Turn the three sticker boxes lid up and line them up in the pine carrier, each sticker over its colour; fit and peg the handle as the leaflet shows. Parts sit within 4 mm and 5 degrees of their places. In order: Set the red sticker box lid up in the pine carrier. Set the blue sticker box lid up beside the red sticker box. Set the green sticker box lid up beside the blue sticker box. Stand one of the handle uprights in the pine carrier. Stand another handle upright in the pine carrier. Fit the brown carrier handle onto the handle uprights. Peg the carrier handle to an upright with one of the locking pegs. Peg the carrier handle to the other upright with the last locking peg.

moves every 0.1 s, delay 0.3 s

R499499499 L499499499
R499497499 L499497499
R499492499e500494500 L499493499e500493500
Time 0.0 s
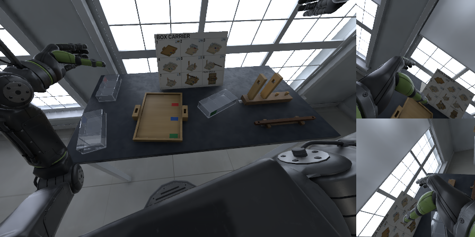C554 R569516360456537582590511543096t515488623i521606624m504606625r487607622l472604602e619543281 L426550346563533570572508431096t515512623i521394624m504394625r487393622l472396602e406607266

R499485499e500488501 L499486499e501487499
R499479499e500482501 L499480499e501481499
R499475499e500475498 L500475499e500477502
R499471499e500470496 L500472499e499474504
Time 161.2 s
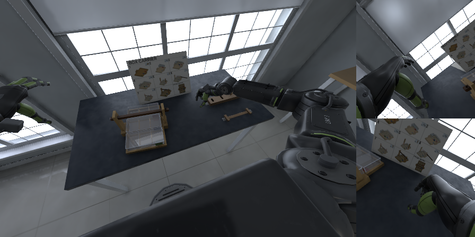C554 R531638382473596490467500594028t515517624i515576625m506543574r490540566l479539560e601572309 L380579323492582557511557419096t515520618i521386620m504386621r487385617l472388597e364559203

Re499497502
R500498499500500500500
hold
hold
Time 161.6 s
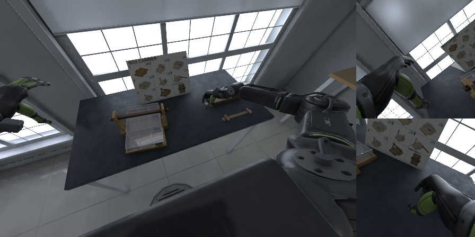C554 R541645384471595490466500594028t515517624i515576625m506543574r490540566l479539560e602573307 L380579323492582557511557419096t515520618i521386620m504386621r487385617l472388597e364559203

B501497500
B503490500
B506480499
B509469499
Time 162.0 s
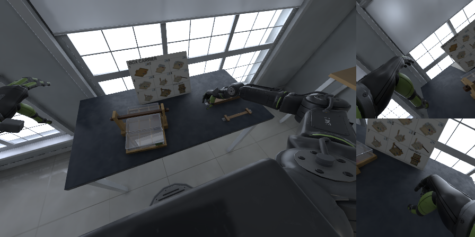C554 R541645384471595490466500594028t515517624i515576625m506543574r490540566l479539560e602573307 L380579323492582557511557419096t515520618i521386620m504386621r487385617l472388597e365559203

B511459499
B513451499
B515445498
B517441498
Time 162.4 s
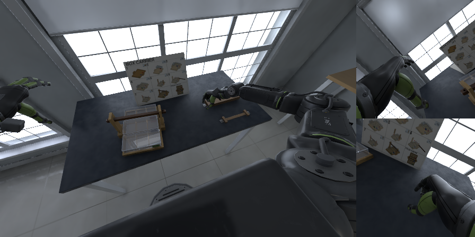C553 R542645385472595490466500594028t515517624i515576625m506543574r490540566l479539560e604573308 L381580324493582557511557419096t515520618i521386620m504386621r487385617l472388597e366560205

B517440499
B517441499
B516444498
B515448498
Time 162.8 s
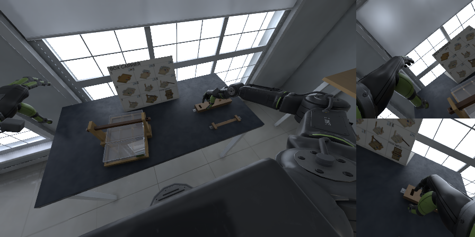C554 R541645384471595490466500594028t515517624i515576625m506543574r490540566l479539560e602573308 L380579324492582557511557419096t515520618i521386620m504386621r487385617l472388597e364559204

B513454499
B510462499
B507472499
B505483500
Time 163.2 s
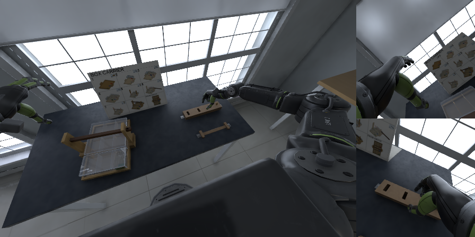C554 R541645384471595489466500594028t515517624i515576625m506543574r490540566l479539560e601573307 L380579323492582557511557419096t515520618i521386620m504386621r487385617l472388597e364559202

hold
hold
hold
hold
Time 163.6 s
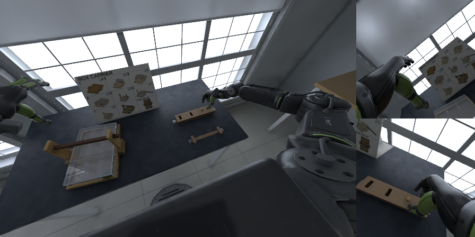C554 R540645384471595489466500594028t515517624i515576625m506543574r490540566l479539560e601573306 L379579323492582557511557419096t515520618i521386620m504386621r487385617l472388597e363559202

hold
R502500501
hold
hold
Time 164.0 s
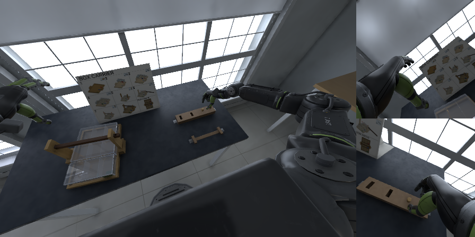C554 R541645384471595490466500594028t515517624i515576625m506543574r490540566l479539560e603573308 L380579323492582557511557419096t515520618i521386620m504386621r487385617l472388597e365559203

hold
R498507499t500505500i500495500
R496515500
R495518499500499500500t500505500
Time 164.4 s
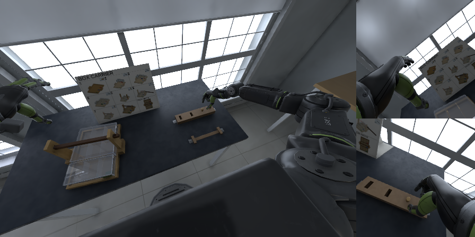C554 R541645384471595490466500594028t515517624i515576625m506543574r490540566l479539560e602573307 L380579323492582557511557419096t515520618i521386620m504386621r487385617l472388597e364559203

R497516499t500504500i500495500
R497515499t500503500
R498513498t500503500i500495500
R499507498t500504500i500495500
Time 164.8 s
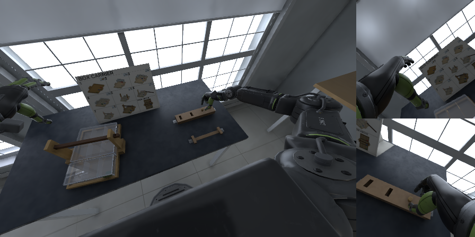C554 R539650384471595489466500594021t515522624i515572625m506543574r490540566l479539560e600576308 L380579323492582557511557419096t515520618i521386620m504386621r487385617l472388597e364559203

Ri500495500
Rt500504500i500495500
Rt499504500i500495500
Rt499504500i500495500
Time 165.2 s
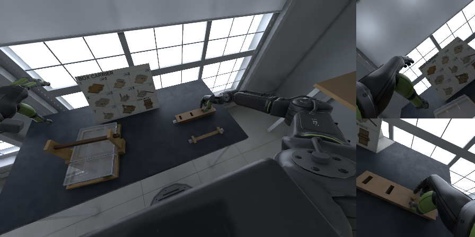C554 R538656384471595489465500594014t515525624i516566625m506543574r490540566l479539560e598578309 L380579323492582557511557419096t515520618i521386620m504386621r487385617l472388597e364559203

Rt500504500i501495500
Rt500504500i500495500
Rt500502499i500497499
Rt501505498i501494497m500500498r500500498l500500498
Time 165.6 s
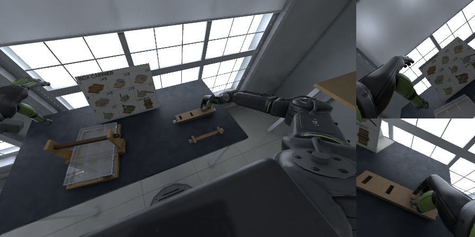C554 R538656384471595489465500594007t515530624i516560626m506543574r490540566l479539560e598579309 L380579323492582557511557419096t515520618i521386620m504386621r487385617l472388597e364559203

Rm500500497r500500497l501500497
Rt501507499i501494499m500500497r500500497
Rm500500497r500500497l501501497
R499499499m500500497r500500497
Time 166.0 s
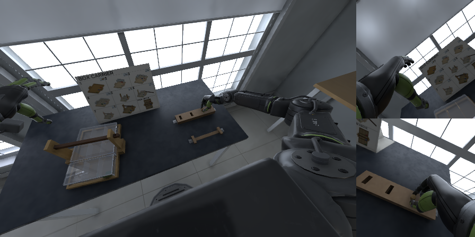C554 R539656384471595489465500594005t515531624i516558625m506544574r490540566l479539559e598578309 L380579323492582557511557419096t515520618i521386620m504386621r487385617l472388597e364559203

Rm500500497l500501498
R499499499
Rm500500497r500501498l500501499
hold
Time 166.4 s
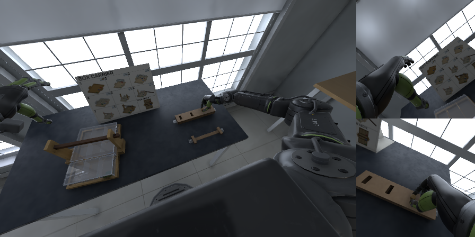C554 R538656384471595490465500594004t515532625i516558626m506544570r490540562l479540555e598578309 L380579323492582557511557419096t515520618i521386620m504386621r487385617l472388597e364559203

hold
R500493499
R500486499
R498479498
R492477495
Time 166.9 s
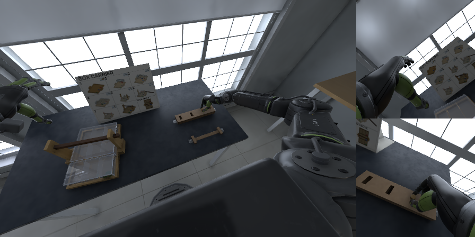C554 R538656384471595489465500594004t515532625i516558626m506544566r490541559l479541554e598578309 L380579323492582557511557419096t515520618i521386620m504386621r487385617l472388597e364559203

R478479487500501500500
R463482480
R457484476500501500500
R456484476500501500500
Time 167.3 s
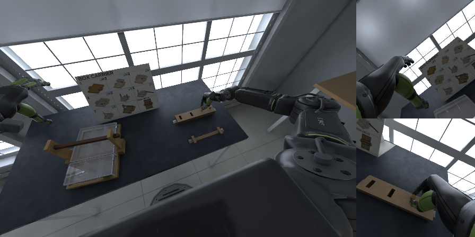C554 R537649383471595490465500594004t515532625i516558626m506544566r490541559l479541554e600575308 L380579323492582557511557419096t515520618i521386620m504386621r487385617l472388597e364559203

R456485475500502500500e489504509
R456485475
R456485476500501500500
R456485476499501500500
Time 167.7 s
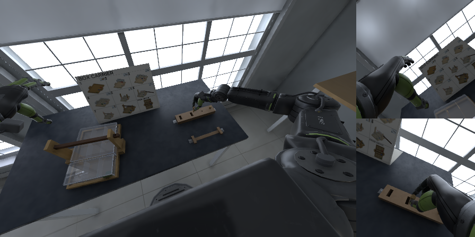C554 R520642374471595490467500594004t515532625i516558626m506544566r490541559l479541554e599575310 L380579323492582557511557419096t515520618i521386620m504386621r487385617l472388597e364559203

R456485475499501500500
R456485475500501500500
R457485476500502500500e469508516
R457485476e465507516
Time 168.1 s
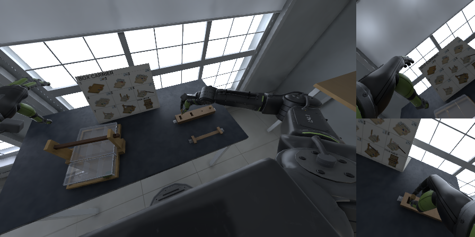C554 R500636364471595490469500595004t515532625i516558626m506544566r490541559l479541554e592578315 L380579323492582557511557419096t515520618i521386620m504386621r487385617l472388597e364559203

R457485476500501500500e462507515
R456485475500501500500e458507514
R457485475500501500500e455506512
R457485475501501500500e453504510
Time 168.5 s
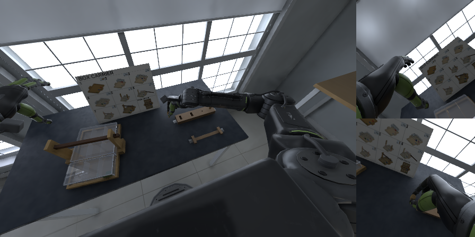C554 R481630354471595491471500596004t515532625i516558626m506544566r490541559l479541554e579583321 L380579323492582557511557419096t515520618i521386620m504386621r487385617l472388597e365559203

R457485476501501500500e451502508
R457485476500501500500e450501505
R458485475500502500500e449499502
R458484476e449497499
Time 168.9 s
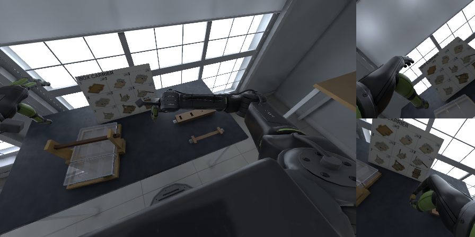C554 R462624344471595492473500596004t515532625i516558626m506544566r490541559l479541554e560585327 L380579323492582557511557419096t515520618i521386620m504386621r487385617l472388597e365559203

R457485476500501500500e449495496
R458485476e450493493
R462489478500501500500e455494490
R468494481e463496489
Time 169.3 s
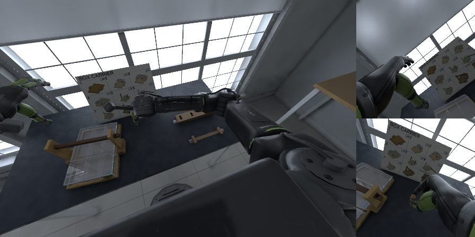C554 R443618333471595493475500597004t515532625i516558626m506544566r490541559l479541554e538585328 L380579323492582557511557419096t515520618i521386620m504386621r487385617l472388597e365559203

R479503487500501501500
R489510493
R496508497
R500502498
